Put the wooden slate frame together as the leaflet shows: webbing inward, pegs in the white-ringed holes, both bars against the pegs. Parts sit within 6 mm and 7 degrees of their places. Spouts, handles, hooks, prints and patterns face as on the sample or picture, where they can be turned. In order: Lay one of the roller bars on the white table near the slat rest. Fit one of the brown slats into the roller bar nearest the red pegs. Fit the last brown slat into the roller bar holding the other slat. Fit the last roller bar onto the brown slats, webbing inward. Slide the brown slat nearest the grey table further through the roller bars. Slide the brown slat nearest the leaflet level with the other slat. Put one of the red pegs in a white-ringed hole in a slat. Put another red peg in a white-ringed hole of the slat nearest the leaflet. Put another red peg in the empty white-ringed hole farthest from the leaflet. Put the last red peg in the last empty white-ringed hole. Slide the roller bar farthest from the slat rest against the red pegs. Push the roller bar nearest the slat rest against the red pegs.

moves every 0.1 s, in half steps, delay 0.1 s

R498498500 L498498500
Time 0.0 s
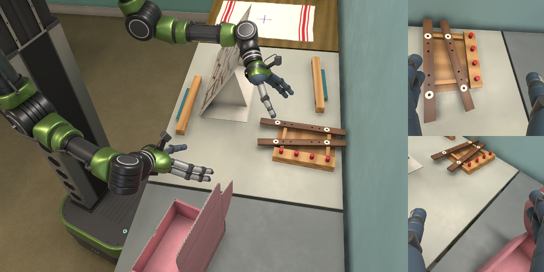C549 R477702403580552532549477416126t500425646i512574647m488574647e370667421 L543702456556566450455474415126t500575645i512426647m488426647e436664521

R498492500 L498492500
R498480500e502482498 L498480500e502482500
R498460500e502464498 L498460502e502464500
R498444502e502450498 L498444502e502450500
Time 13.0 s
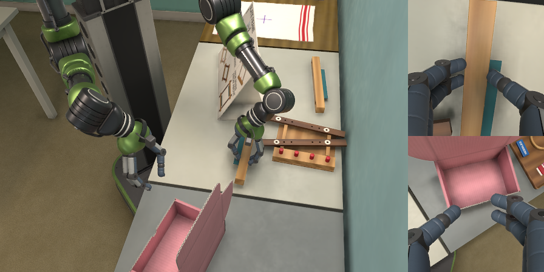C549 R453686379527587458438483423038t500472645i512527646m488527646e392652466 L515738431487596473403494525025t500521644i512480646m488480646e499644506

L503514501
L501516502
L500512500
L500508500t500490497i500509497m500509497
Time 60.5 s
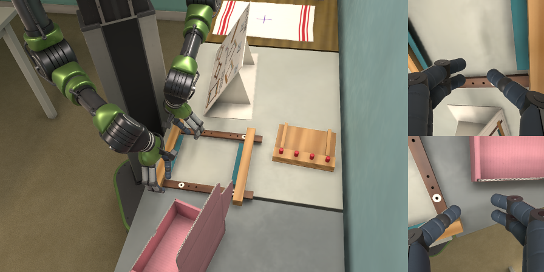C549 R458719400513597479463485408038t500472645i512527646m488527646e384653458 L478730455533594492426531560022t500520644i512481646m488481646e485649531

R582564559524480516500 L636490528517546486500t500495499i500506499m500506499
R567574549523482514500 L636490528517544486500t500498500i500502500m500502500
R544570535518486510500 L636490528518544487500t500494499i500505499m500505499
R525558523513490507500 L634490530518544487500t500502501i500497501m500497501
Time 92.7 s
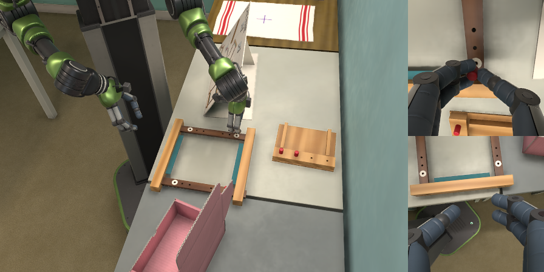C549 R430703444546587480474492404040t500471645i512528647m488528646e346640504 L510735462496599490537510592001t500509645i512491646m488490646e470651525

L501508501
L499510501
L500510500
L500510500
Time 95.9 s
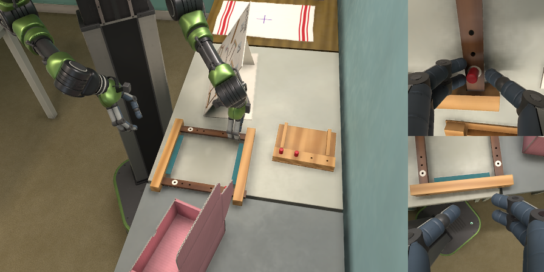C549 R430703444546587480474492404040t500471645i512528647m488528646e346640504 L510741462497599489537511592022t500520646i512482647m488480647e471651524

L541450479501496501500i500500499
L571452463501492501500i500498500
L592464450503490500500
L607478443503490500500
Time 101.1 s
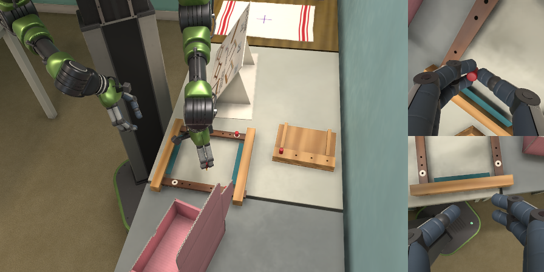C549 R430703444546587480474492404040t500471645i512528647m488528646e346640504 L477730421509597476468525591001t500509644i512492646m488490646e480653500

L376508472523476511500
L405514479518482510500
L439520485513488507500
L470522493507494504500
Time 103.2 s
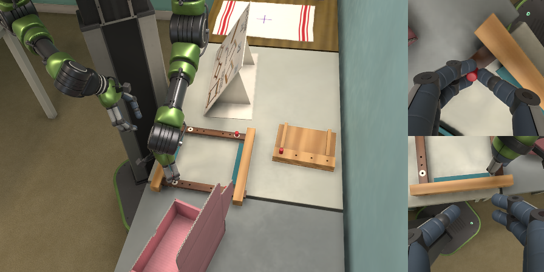C549 R430703444546587480474492404040t500471645i512528647m488528646e346640504 L454737416506599491454511588001t500509644i512492646m488490646e476651484

hold
L501506501
Li500507498m500509497
hold
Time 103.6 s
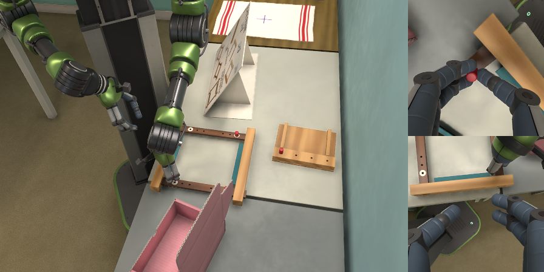C549 R430703444546587480474492404040t500471645i512528647m488528646e346640504 L454738416507599491454511588000t500509644i512492646m488490646e476651484

hold
L501502501
L501500501
L501498501
L501496501
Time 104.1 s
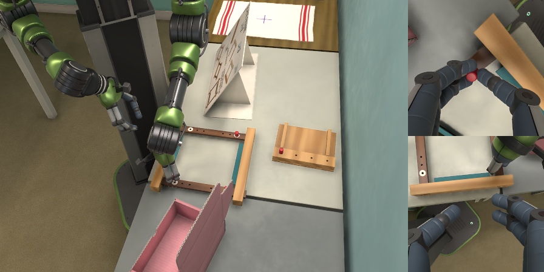C549 R430703444546587480474492404040t500471645i512528647m488528646e346640504 L454737416507599491454511588000t500509644i512493646m488490647e476651484

hold
hold
hold
L500496503499500499500
L499496504499500496500
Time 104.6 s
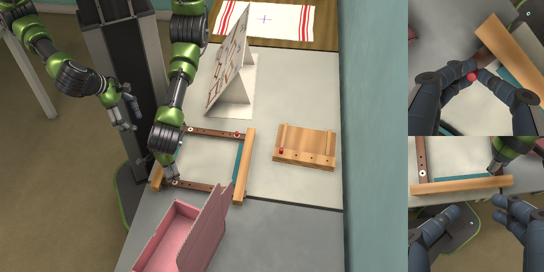C549 R430703444546587480474492404040t500471645i512528647m488528646e346640504 L455737416507599491454511588001t500509644i512493646m488490647e476652485

L499500504
L499506501
L500508500
L500508500
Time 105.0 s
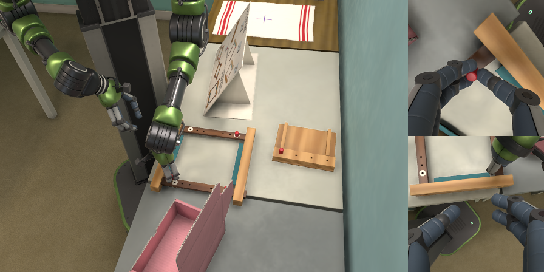C549 R430703444546587480474492404040t500471645i512528647m488528646e346640504 L454737416508599491454512588000t500509644i512493646m488490647e476651485

hold
hold
hold
L503502503499500501500
L503500503
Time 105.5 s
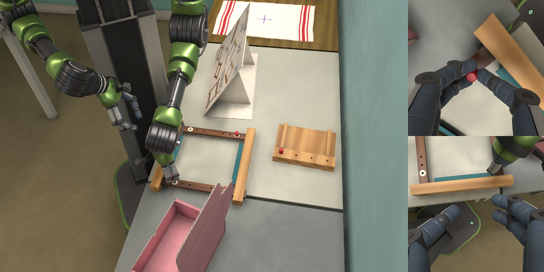C549 R430703444546587480474492404040t500471645i512528647m488528646e346640504 L454737416508599491454512588000t500509644i512493646m488490647e476651485

L501498504
L500496503
hold
hold
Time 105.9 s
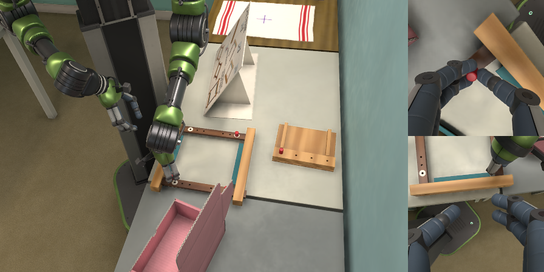C549 R430703444546587480474492404040t500471645i512528647m488528646e346640504 L454737416508599490454512588001t500509644i512493646m488490647e476652486

hold
L501496499
hold
L501500499
L500506500
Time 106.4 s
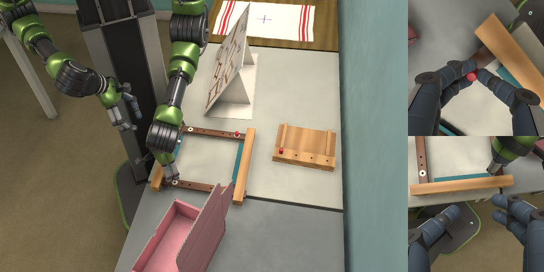C549 R430703444546587480474492404040t500471645i512528647m488528646e346640504 L455737416508599490454512588001t500509644i512493646m488490647e476652485

L500508500
L501508501
hold
hold
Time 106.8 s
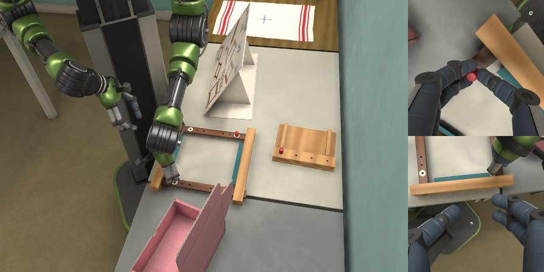C549 R430703444546587480474492404040t500471645i512528647m488528646e346640504 L454737415508599490454512588000t500509644i512493646m488490647e476651485

hold
L500502503
L500498503
hold
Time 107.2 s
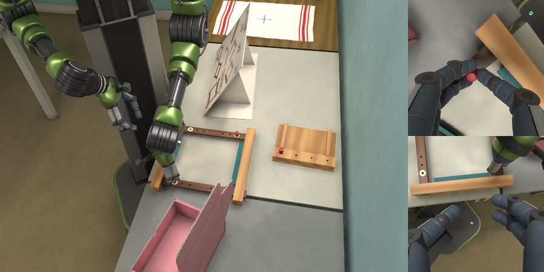C549 R430703444546587480474492404040t500471645i512528647m488528646e346640504 L454737416508599490454512588000t500509644i512493646m488490647e476652485

L501496501
hold
hold
Lt500492497i500507496
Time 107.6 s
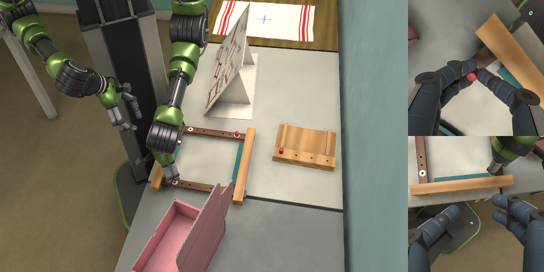C549 R430703444546587480474492404040t500471645i512528647m488528646e346640504 L455737416508599490454512588001t500509644i512493646m488490647e476652485

hold
hold
L499498504503500500500
L497498506
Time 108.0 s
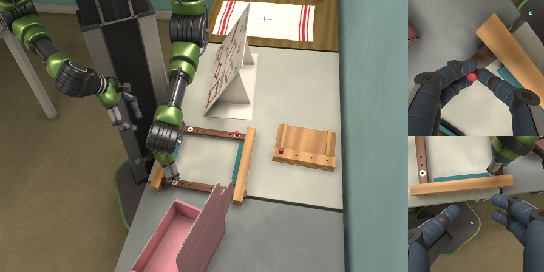C549 R430703444546587480474492404040t500471645i512528647m488528646e346640504 L455737416508599490454512588001t500509645i512493646m488490647e476652485

L497502506
L497506503
L499508501
L500508500
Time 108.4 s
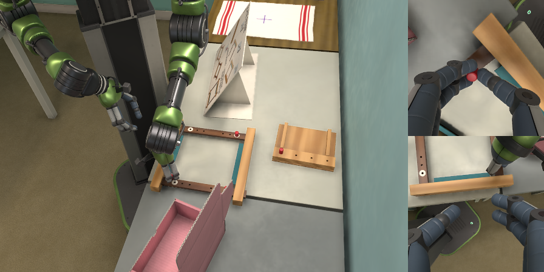C549 R430703444546587480474492404040t500471645i512528647m488528646e346640504 L454737416508599492454511588000t500509645i512493646m488490647e476651485

hold
L501506501
hold
hold
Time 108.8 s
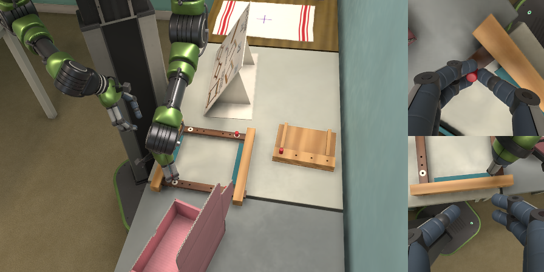C549 R430703444546587480474492404040t500471645i512528647m488528646e346640504 L454738416508599491454511588000t500509644i512493645m488490647e476651484

L501502501
L503500503
L503498503
L501496501499500501500
hold
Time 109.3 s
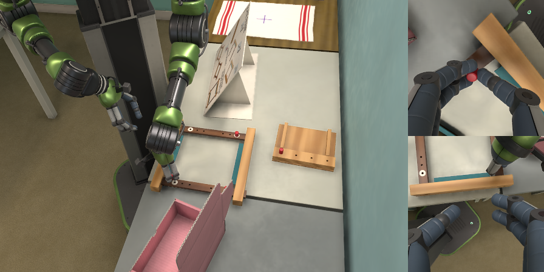C549 R430703444546587480474492404040t500471645i512528647m488528646e346640504 L454737416508599492454511588000t500509644i512493645m488490647e476652485

Lt500491496i500506498
hold
L501500501
hold
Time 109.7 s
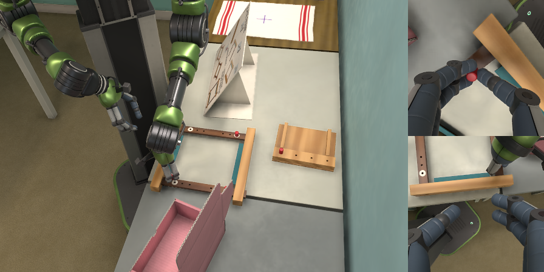C549 R430703444546587480474492404040t500471645i512528647m488528646e346640504 L454737416507599491454511588001t500509644i512493646m488490647e476652485

hold
L501496501501500499500
L503496500
L503500500
L503506500
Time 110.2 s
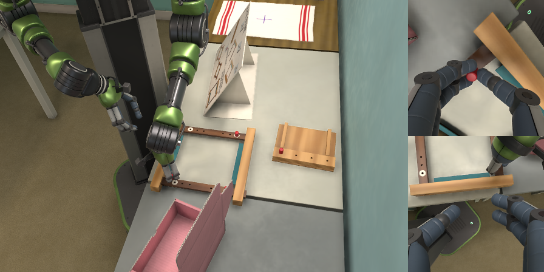C549 R430703444546587480474492404040t500471645i512528647m488528646e346640504 L455737416508599492454511588001t500509644i512493646m488490647e476651485

L501508501
L500508500
hold
L500506503
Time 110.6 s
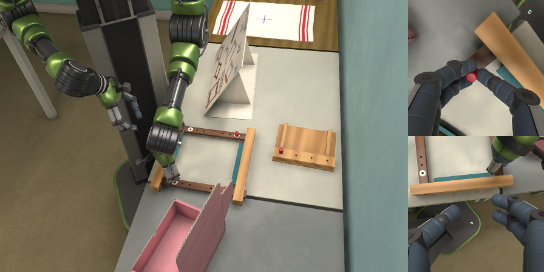C549 R430703444546587480474492404040t500471645i512528647m488528646e346640504 L455738416508599492454511588000t500508644i512493646m488490647e476651484

hold
hold
hold
L501502501
L500498503
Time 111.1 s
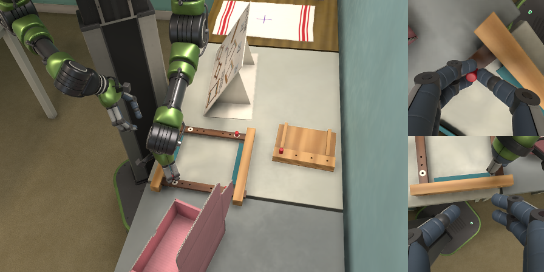C549 R430703444546587480474492404040t500471645i512528647m488528646e346640504 L455738416508599491454511588000t500508644i512493646m488490647e476651484

hold
L500496503501500501500
hold
hold
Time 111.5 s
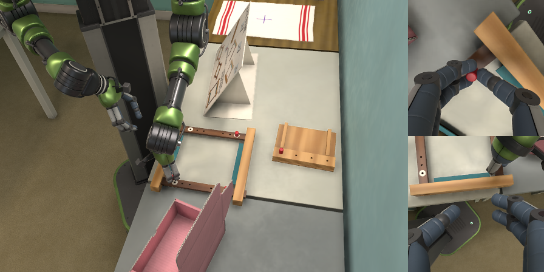C549 R430703444546587480474492404040t500471645i512528647m488528646e346640504 L455737416508599492454511588000t500509644i512492646m488490647e476652485

hold
hold
L499496499499500499500
L496496499496500499500
L496500499
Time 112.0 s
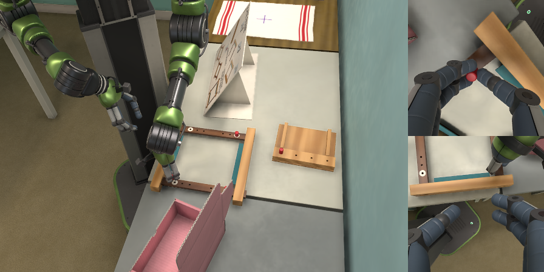C549 R430703444546587480474492404040t500471645i512528647m488528646e346640504 L454737416508599491454511588000t500509644i512492646m488490647e476651485

L497506500
L499508501
L501508501
L501506501
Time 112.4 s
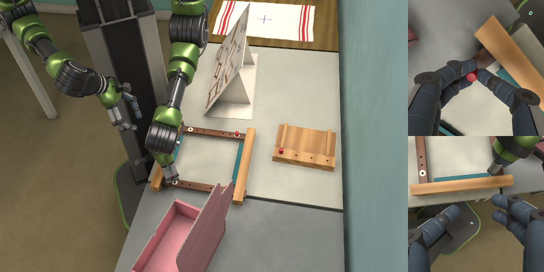C549 R430703444546587480474492404040t500471645i512528647m488528646e346640504 L454738416508599490454512588000t500508644i512493646m488490647e476651485

hold
hold
L500502503
L500498503
L501496504
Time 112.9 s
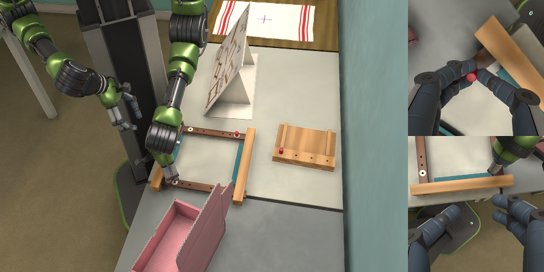C549 R430703444546587480474492404040t500471645i512528647m488528646e346640504 L454737416508599490454512588000t500508644i512493646m488490647e476652485

hold
L501496501
hold
hold
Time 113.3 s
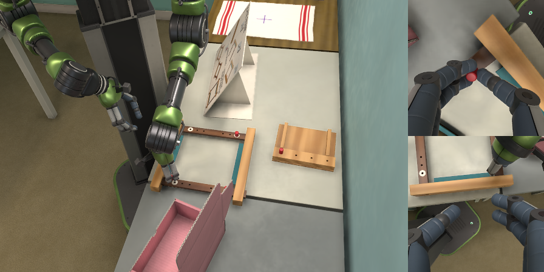C549 R430703444546587480474492404040t500471645i512528647m488528646e346640504 L454737416508599490454512588000t500509644i512492646m488490647e476652485

hold
L507498501
L511498500499500499500
L513496501
L510498501
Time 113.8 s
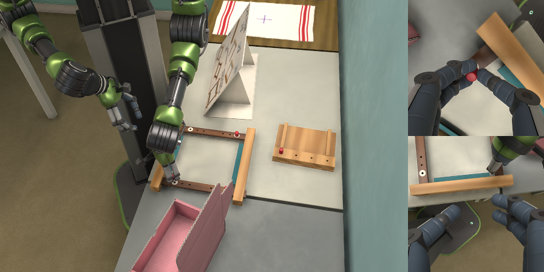C549 R430703444546587480474492404040t500471645i512528647m488528646e346640504 L456737415509599490454513588000t500509644i512492646m488490647e476652485

L507498501
hold
hold
hold
L499500501
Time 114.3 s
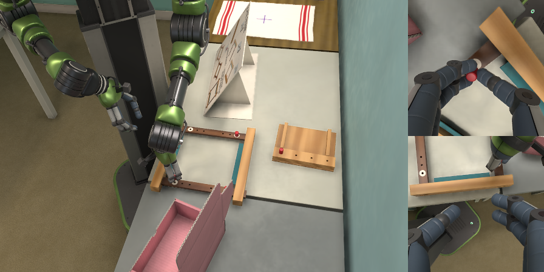C549 R430703444546587480474492404040t500471645i512528647m488528646e346640504 L456737415509599490454513588000t500509644i512492646m488490647e477652486

L499502501
L500506500
L500508500
L500508500
L500506503
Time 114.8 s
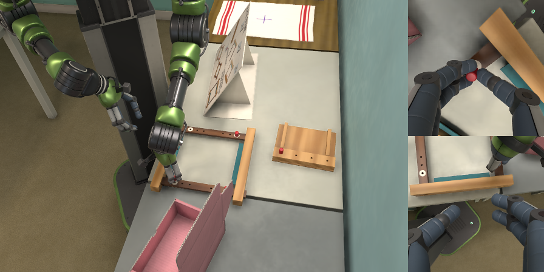C549 R430703444546587480474492404040t500471645i512528647m488528646e346640504 L456738415509599490454513588000t500509644i512493646m488490647e476652485

hold
hold
hold
L501506501
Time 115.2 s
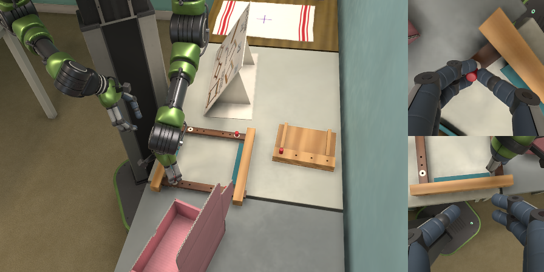C549 R430703444546587480474492404040t500471645i512528647m488528646e346640504 L456738415509599490454513588000t500509644i512492646m488490647e477652485

L501512501
L500518500
L501522501
L501520501
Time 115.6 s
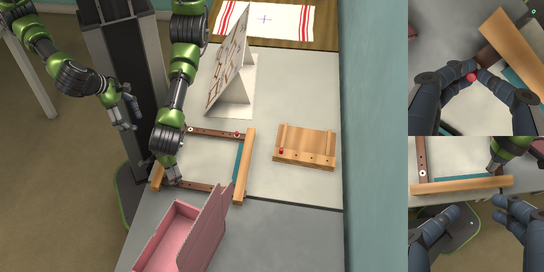C549 R430703444546587480474492404040t500471645i512528647m488528646e346640504 L456740415509599490454513588000t500508644i512493646m488490647e476651484

L501518501
Lt500496498i500502498m500505497
Lt500505501i500494500m500497499
Lt500511502i500490501m500493500
